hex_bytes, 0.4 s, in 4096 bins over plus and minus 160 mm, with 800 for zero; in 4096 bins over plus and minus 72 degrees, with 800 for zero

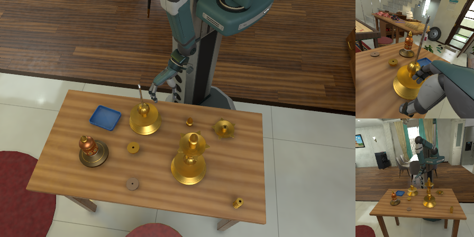R -36 904 615, 11 90 -43, -99 4 -17, 65, tips 15 6 124, 22 87 125, 4 87 126. Base. Camera 1033, 2 87 49, 100 -2 0

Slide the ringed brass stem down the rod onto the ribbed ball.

9F944B9D888A8406DB525800800800800800800800800800800800800
